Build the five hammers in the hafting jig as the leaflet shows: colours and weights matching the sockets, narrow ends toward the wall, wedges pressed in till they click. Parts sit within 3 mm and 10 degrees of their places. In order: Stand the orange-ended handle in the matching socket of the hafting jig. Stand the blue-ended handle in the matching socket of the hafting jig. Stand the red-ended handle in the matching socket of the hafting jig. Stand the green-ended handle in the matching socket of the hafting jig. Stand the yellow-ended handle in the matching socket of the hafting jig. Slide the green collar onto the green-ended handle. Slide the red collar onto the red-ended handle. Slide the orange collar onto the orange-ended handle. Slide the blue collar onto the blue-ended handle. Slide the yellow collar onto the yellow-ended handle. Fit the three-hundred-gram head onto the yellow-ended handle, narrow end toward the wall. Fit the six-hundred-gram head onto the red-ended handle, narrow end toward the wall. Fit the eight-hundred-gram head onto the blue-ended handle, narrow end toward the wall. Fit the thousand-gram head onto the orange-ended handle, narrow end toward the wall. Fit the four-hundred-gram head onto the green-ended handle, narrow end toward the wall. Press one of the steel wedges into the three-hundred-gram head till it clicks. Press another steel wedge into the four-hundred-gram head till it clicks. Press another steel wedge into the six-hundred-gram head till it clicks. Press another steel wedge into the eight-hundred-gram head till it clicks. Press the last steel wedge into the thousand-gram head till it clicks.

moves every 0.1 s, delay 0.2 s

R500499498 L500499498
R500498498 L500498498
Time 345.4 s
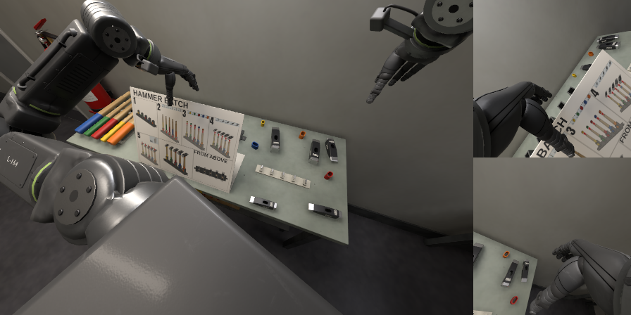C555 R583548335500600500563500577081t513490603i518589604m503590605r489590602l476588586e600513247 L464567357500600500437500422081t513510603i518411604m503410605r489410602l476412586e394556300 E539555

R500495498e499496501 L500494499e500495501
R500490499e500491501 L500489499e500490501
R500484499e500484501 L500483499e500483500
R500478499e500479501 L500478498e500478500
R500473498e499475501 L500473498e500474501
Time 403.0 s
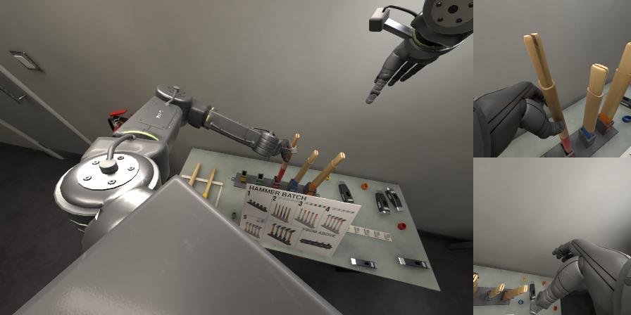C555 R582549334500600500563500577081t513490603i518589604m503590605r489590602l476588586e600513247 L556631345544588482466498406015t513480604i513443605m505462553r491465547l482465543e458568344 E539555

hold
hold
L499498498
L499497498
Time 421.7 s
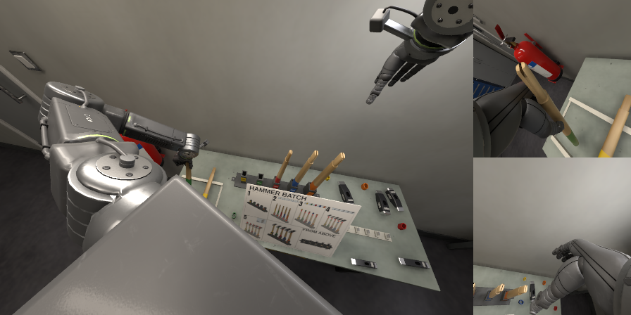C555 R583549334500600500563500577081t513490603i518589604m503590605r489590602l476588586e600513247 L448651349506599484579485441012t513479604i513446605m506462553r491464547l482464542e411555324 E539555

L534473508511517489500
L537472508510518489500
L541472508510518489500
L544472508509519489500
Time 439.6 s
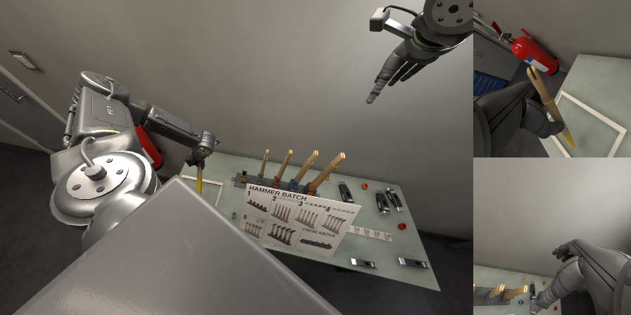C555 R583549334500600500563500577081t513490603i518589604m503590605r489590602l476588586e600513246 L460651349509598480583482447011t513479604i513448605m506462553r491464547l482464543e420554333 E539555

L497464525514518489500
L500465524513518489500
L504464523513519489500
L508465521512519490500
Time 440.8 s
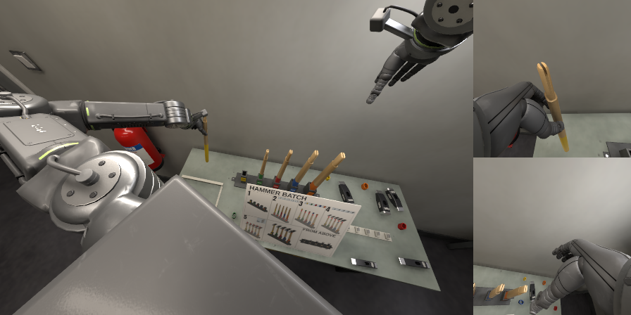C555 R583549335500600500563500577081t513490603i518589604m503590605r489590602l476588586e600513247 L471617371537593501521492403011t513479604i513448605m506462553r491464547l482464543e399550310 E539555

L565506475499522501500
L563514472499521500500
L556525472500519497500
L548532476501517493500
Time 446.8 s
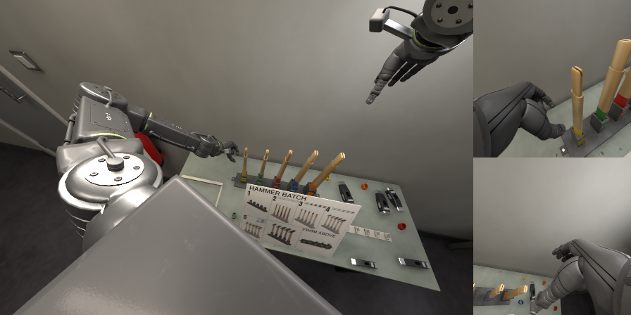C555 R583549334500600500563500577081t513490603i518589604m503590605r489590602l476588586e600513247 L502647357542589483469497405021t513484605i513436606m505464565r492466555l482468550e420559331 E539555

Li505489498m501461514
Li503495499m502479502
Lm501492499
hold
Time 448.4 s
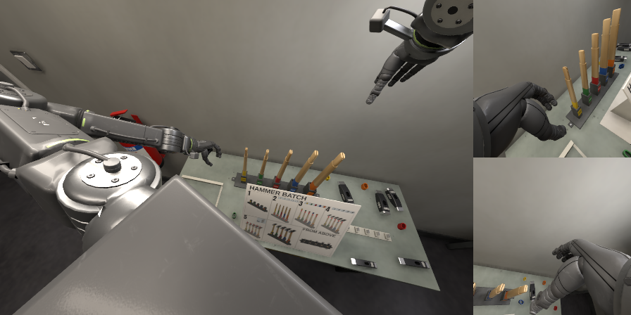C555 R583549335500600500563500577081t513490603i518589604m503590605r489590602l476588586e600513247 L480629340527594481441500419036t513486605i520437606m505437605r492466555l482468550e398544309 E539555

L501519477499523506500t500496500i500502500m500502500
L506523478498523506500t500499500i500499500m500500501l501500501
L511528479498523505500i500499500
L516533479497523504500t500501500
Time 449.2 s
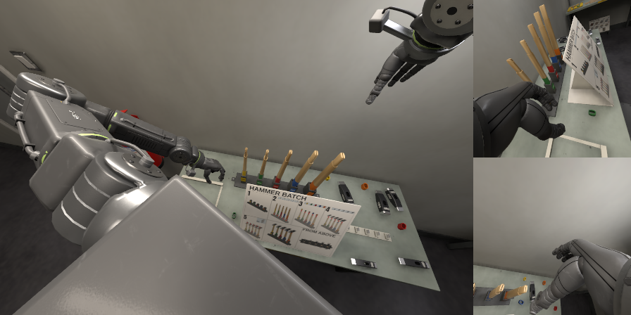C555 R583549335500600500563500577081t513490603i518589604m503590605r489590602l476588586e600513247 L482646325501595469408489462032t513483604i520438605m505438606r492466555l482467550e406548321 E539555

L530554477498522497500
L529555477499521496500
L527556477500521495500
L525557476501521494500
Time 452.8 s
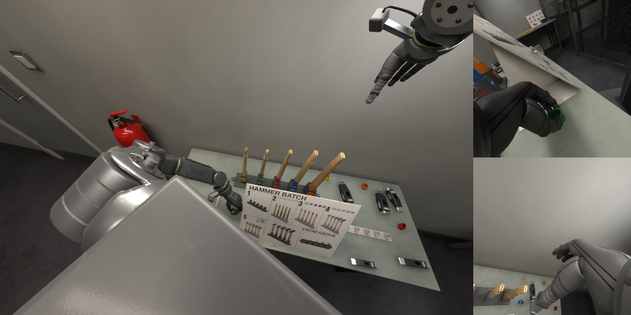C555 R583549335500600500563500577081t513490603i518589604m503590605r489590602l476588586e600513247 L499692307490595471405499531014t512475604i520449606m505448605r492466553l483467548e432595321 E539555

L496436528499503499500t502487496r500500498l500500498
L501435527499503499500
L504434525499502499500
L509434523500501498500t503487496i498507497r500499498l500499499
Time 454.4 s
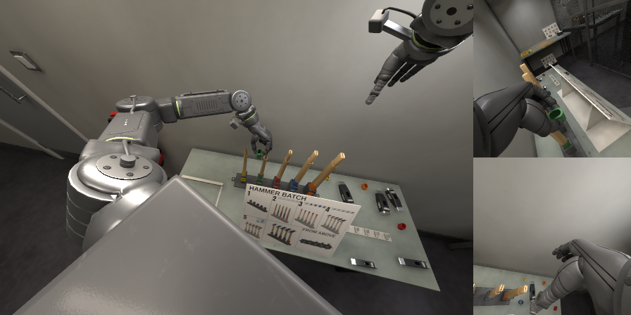C555 R583549334500600500563500577081t513490603i518589604m503590605r489590602l476588586e600513247 L527617342494595470404502527014t513475604i520449605m505448605r491465547l482465543e439571338 E539555

hold
L500501501501499500500
L499500499
hold
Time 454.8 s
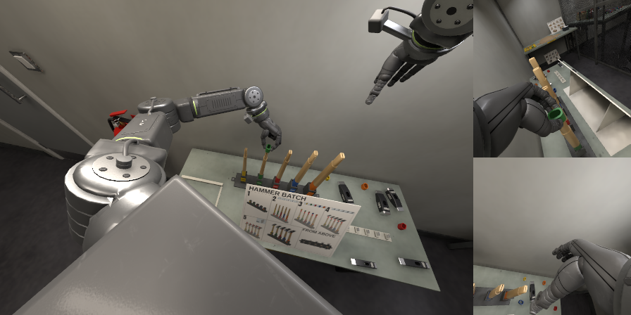C555 R582549334500600500563500577081t513490603i518589604m503590605r489590602l476588586e599513246 L535619348493595469403500522014t513475604i520449605m505448605r491465547l482465543e448574340 E539555

hold
L500500500501499499500
L500501500501498498500
L499503500501498498500
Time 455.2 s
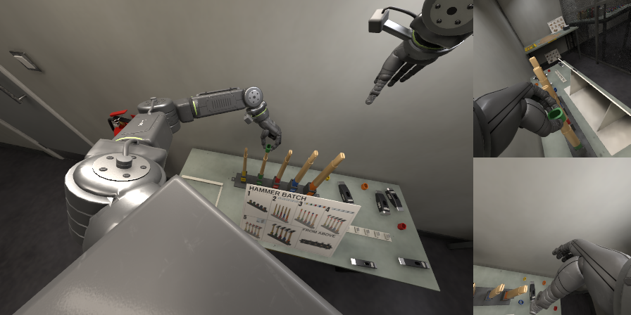C555 R582549334500600500563500577081t513490603i518589604m503590605r489590602l476588586e600513247 L535619349493595470402500522014t513475604i520449605m505448605r491465547l482465543e448574340 E539555

L499505499
L499506499
L500507499
L501507499
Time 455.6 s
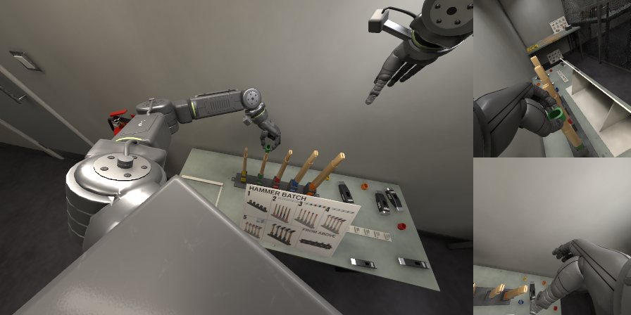C555 R582549334500600500563500577081t513490603i518589604m503590605r489590602l476588586e600513247 L535621349496595471402502520014t513475604i520449605m505448605r491465547l482465543e447574340 E539555

L501507498t501487497r500499500e502500501
L500506498
L500506499
L500506499
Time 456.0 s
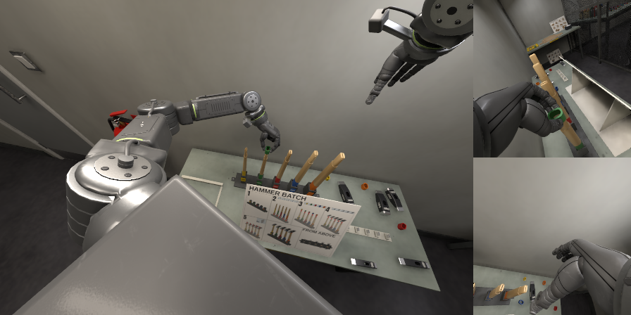C555 R582549334500600500563500577081t513490603i518589604m503590605r489590602l476588586e600513247 L535623349496595471402502520014t513475604i520449605m505448605r491464547l482465543e447575339 E539555

L500506498
L500506498
L500506498
L500506498
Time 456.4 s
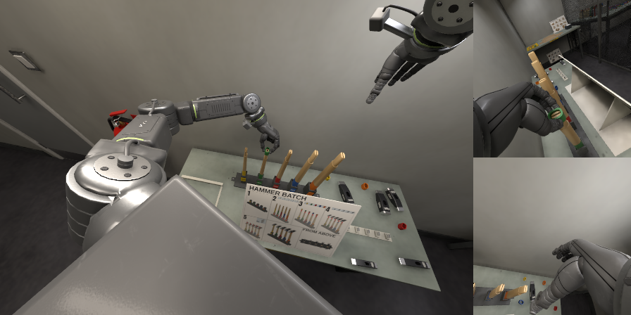C555 R582549334500600500563500577081t513490603i518589604m503590605r489590602l476588586e600512247 L535625349496595471402502520014t513475605i520449605m505448605r491464547l482465543e447575339 E539555

L500506498
L500506499
L500507499
L500507499
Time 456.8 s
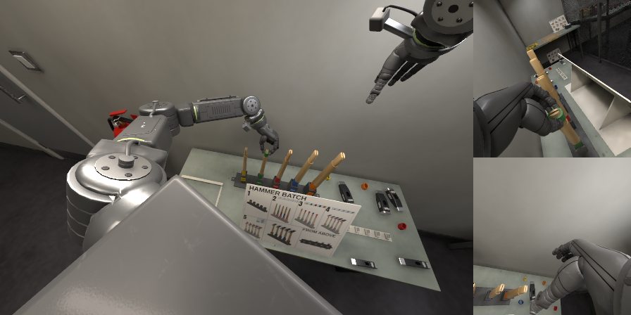C555 R582549334500600500563500577081t513490603i518589604m503590605r489590602l476588586e599512247 L535628349496595471402502520014t513475605i520449605m505448605r491464547l482465543e447576339 E539555

L500506498
L500506498
L500506498
L500507498
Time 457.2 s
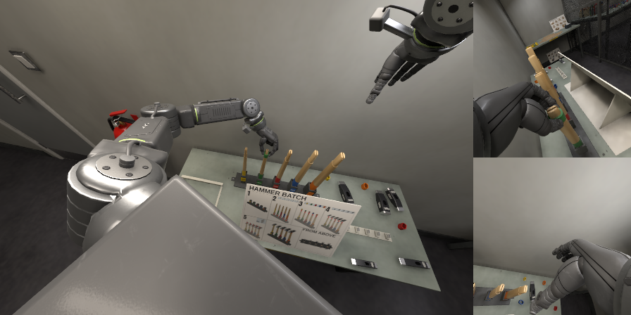C555 R582549334500600500563500577081t513490603i518589604m503590605r489590602l476588586e599512247 L535630349496595471402502520014t513475605i520449605m505448605r491464547l482465543e448577339 E539555

L500506499
L500504499
hold
L500499498
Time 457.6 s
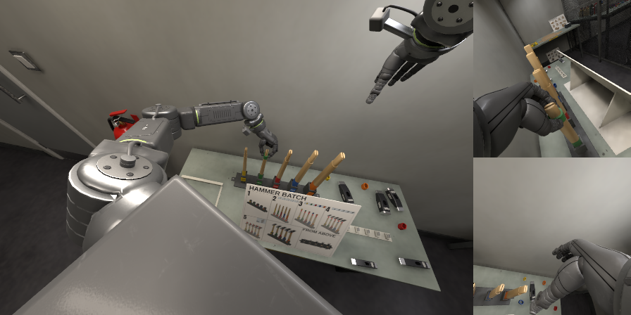C555 R582549334500600500563500577081t513490603i518589604m503590605r489590602l476588586e599512247 L535632349496595470402502520014t513475605i520449605m505448605r491464547l482465543e448578338 E539555

hold
hold
hold
hold
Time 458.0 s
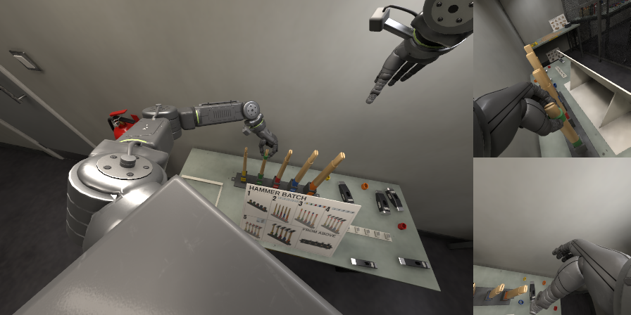C555 R582549334500600500563500577081t513490603i518589604m503590605r489590602l476588586e600513247 L535633349496595471402502520014t513475605i520449605m505448605r491464547l482465543e448578338 E539555

hold
Lt501489497i499506499m499505498
L500498499t500496499i500502499m500502499
Lt500501500i500500499m500499500
L500497499t500501500i500499500
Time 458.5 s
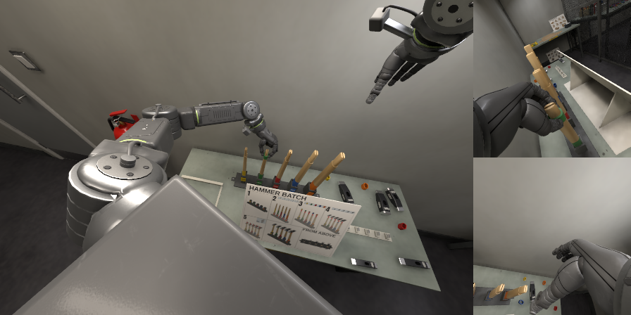C555 R582549334500600500563500577081t513490603i518589604m503590605r489590602l476588586e600513247 L535632349496595471402502520014t513475605i520449606m505448605r491464547l482465543e448578338 E539555

L500488498t500502500i500498500m500498500
L500476498t500502500i500498500m500497500
L499465499500500499500t500503500i500497500m500496500
L494461500499499497500t500502500i500496500r500500502l500501502
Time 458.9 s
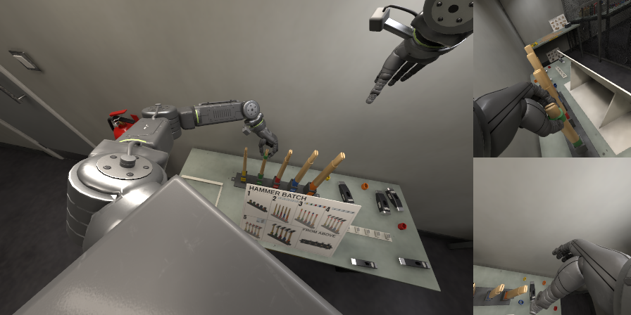C555 R582549334500600500563500577081t513490603i518589604m503590605r489590602l476588586e599513246 L535632349496595471402502520017t513477605i521447606m505447605r491464547l482465543e448578338 E539555

L477468502497499492500r500501503l501502503
L456479505495498487500t500499500i499498500r500503504l500501504
L439490506496496485500r500501505
L431497505497494485500l500500501
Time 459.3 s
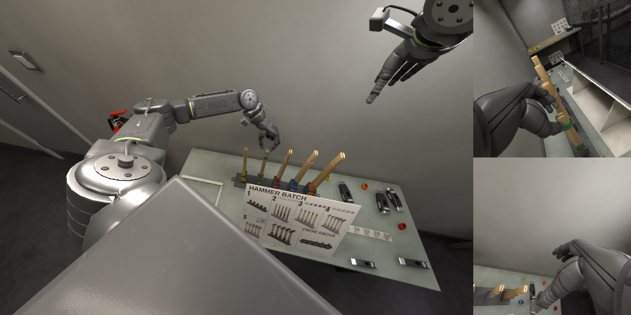C555 R582549334500600500563500577081t513490603i518589604m503590605r489590602l476588586e599512247 L534621350498596470402504519024t513480605i521444605m505443605r491464548l482466544e443574339 E539555

L430501504498492490500r500499503l500500501
L431505503499491494500r500500502l500500501
L432507502499491500500
L433510503499493505500l501500501
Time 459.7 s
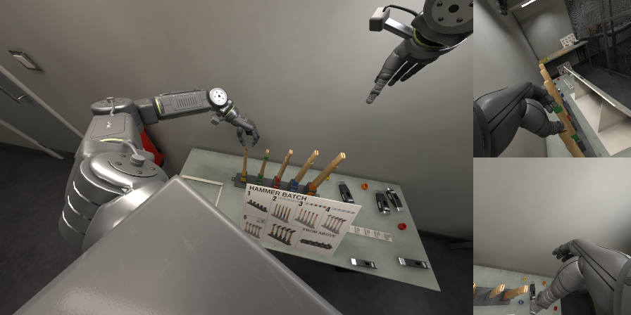C555 R582548334500600500563500578081t513490603i518589604m503590605r489590602l476588586e600513246 L512617352517593467403522513024t513479605i520442605m505443605r492466554l482467547e423567331 E539555

L434511504499496511500
L435512507498499515500l500500501
L437511509497502518500l500500501
L442510511496505518500
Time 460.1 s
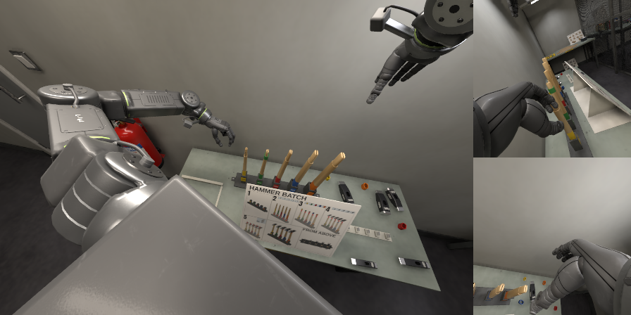C555 R583549334500600500563500578081t513490603i518589604m503590605r489590602l476588586e600513247 L489620354518593468402520503024t513479605i520442605m505443605r492466555l482467549e411554325 E539555

L451507510496505515500
L463505507496504510500
L478502503498502506500
hold
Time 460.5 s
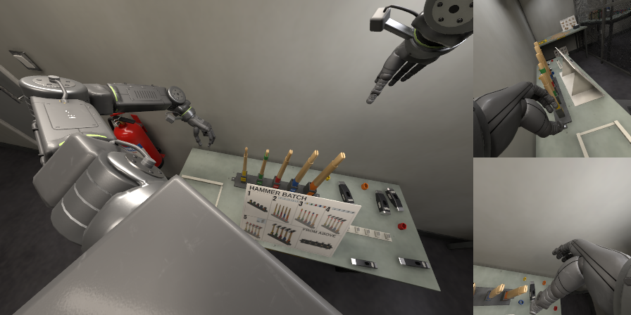C555 R583549334500600500563500577081t513490603i518589604m503590605r489590602l476588586e600513247 L468624358499593464400501506023t513479605i520442605m505443605r492466555l482467549e409550323 E539555

hold
hold
hold
L500499499
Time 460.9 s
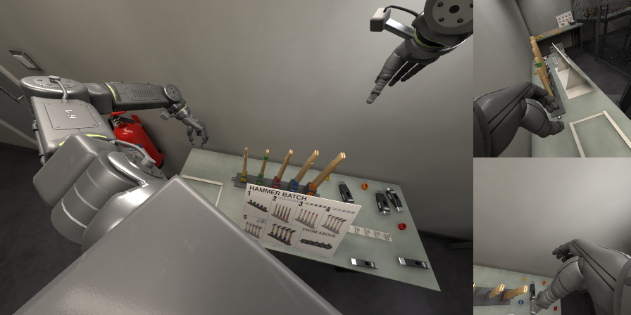C555 R583549334500600500563500577081t513490603i518589604m503590605r489590602l476588586e600513246 L462625359493592463400496508023t513479605i520442605m505443605r492466555l482467549e409550323 E539555

hold
B500498502
B501490510
B503479521
B506468532
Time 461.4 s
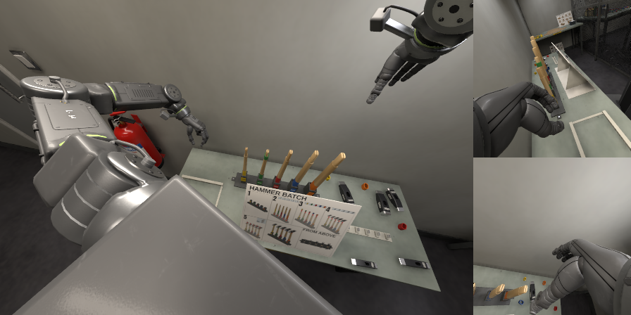C555 R583549334500600500563500577081t513490603i518589604m503590605r489590602l476588586e600513246 L462625359493592462400496508023t513479605i520442605m505443605r492466555l482467549e409550323 E539555

B508458542
B510449551
B511442558
B513437564
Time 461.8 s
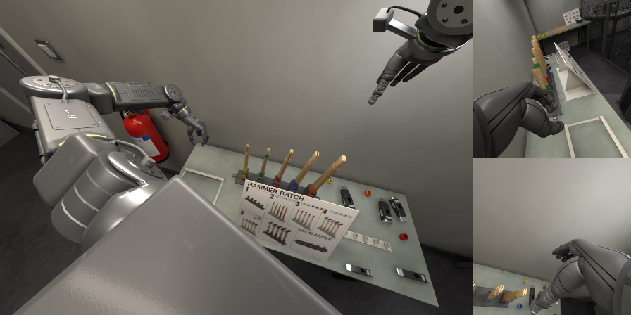C555 R584548334500600500563500577081t513490603i518589604m503590605r489590602l476588586e600513245 L463625359493592463400496508023t513479605i520442605m505443605r492466555l482467549e410550326 E539555

B514433568
B514431570
B514430570
B514432569
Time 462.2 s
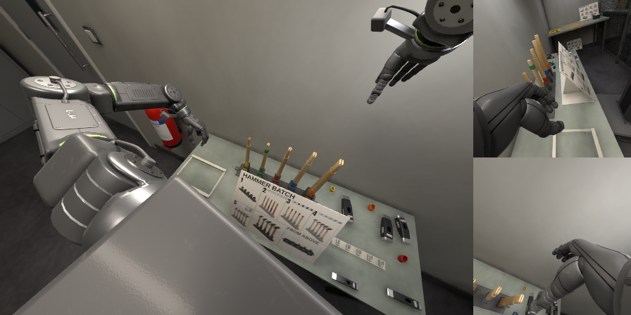C555 R583548334500600500563500577081t513490603i518589604m503590605r489590602l476588586e598513246 L463625359493592463400496508023t513479605i520442605m505443605r492466555l482467549e409550328 E539555

B513436565
B512442559
B510449551
B508457543
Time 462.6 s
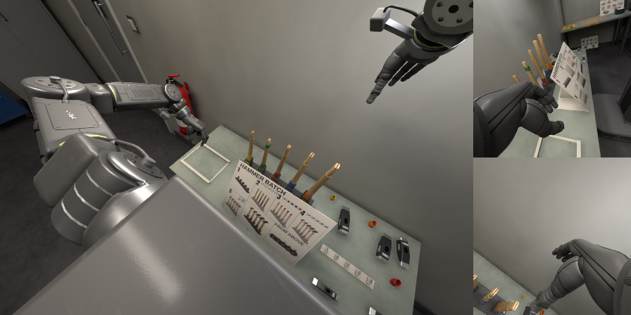C555 R583549335500600500563500577081t513490603i518589604m503590605r489590602l476588586e597513247 L462625360493593463400496508023t513479605i520442605m505443605r492466555l482467549e408550328 E539555

B505467533
B504478522
B502490510
hold
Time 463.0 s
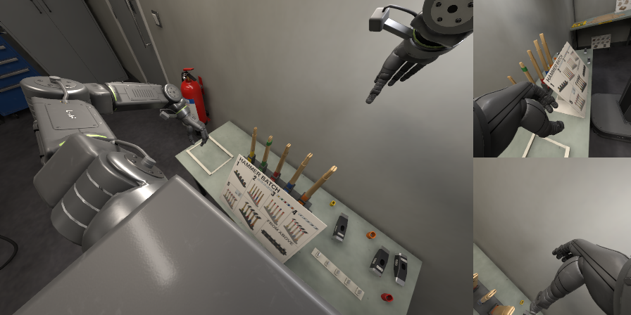C555 R582549335500600500563500577081t513490603i518589604m503590605r489590602l476588586e598513247 L462625360493593463400496508023t513479605i520442605m505443605r492466555l482467549e408550325 E539555

hold
hold
hold
hold
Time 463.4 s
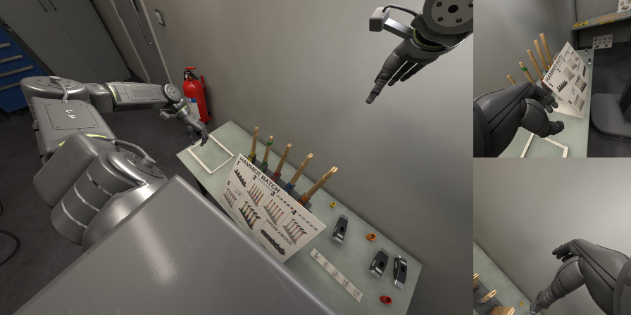C555 R583549335500600500563500578081t513490603i518589604m503590605r489590602l476588586e600513247 L462625359493592463400496508023t513479605i520442605m505443605r492466555l482467549e409550323 E539555

hold
hold
hold
hold
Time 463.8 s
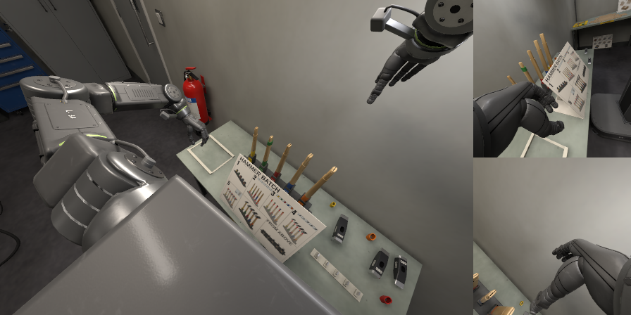C555 R583549334500600500563500577081t513490603i518589604m503590605r489590602l476588586e600513247 L462625359493592463400496508023t513479605i520442605m505443605r492466555l482467549e409550323 E539555

hold
hold
hold
R501501498 L500500498
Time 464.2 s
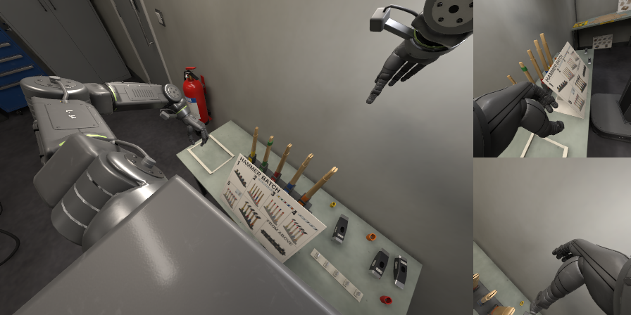C555 R583549334500600500563500577081t513490603i518589604m503590605r489590602l476588586e600513246 L462625359493592463400496508023t513479605i520442605m505443605r492466555l482467549e409550323 E539555

R500506498e499507502 L500506498e501509501
R499514498e499516502 L500514499e501517501
R499523498e499524502 L500523499e501526501
R500530498e500529502 L500529499e501531501
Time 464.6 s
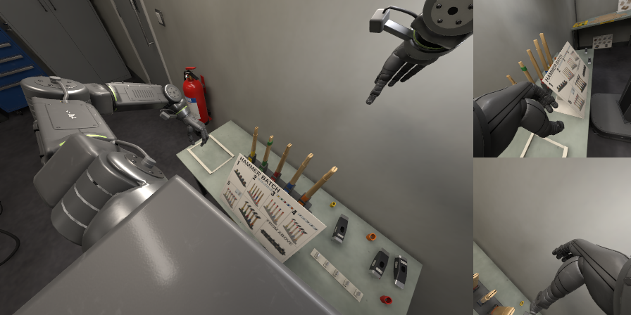C555 R583549334500600500563500577081t513490603i518589604m503590605r489590602l476588586e600512247 L462625359493592463400496508023t513479605i520442605m505443605r492466555l482467549e409550323 E539555

R501532498e500530502 L500531498e501532501
R501530498e500529501 L500529498e501531501
R500527498e499528502 L500526498e501529501
R500525498e499527502 L500526498e501529501
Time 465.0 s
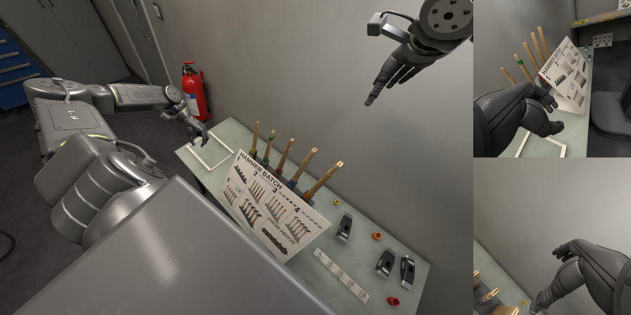C555 R583550334500600500563500578081t513490603i518589604m503590605r489590602l476588586e600513247 L462626359493592462400496508023t513479605i520442605m505443605r492466555l482467549e409551323 E539555

R500522498e499526502 L500523498e500527500
R500516498e498521501 L500516499e500522500
hold
hold
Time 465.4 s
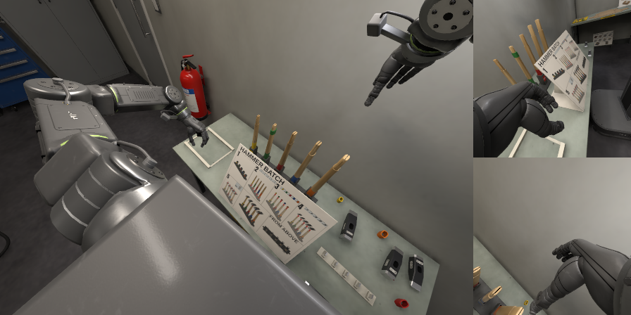C555 R583550334500600500563500577081t513490603i518589604m503590605r489590602l476588586e600513247 L462626359493592463400496508023t513479605i520442605m505443605r492466555l482467549e409551324 E539555

hold
hold
hold
E499500
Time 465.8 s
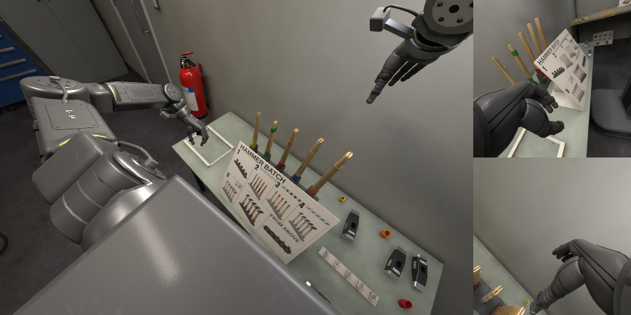C555 R583549334500600500563500577081t513490603i518589604m503590605r489590602l476588586e600513247 L462625359493592463400496508023t513479605i520442605m505443605r492466555l482467549e409550323 E539555

E486498
E461493
E427487
E393481
E367477
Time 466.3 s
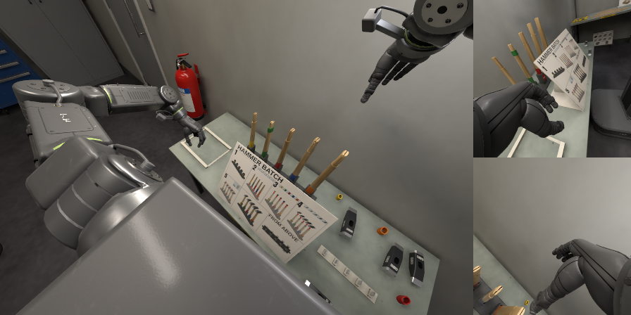C555 R578549338500600500560500580081t513490603i518589604m503590605r489590602l476588586e599513251 L457625357495592462400496503023t513479605i520442605m505443605r492466555l482467549e405550319 E536555

E353474
E351474
E363476
E386480
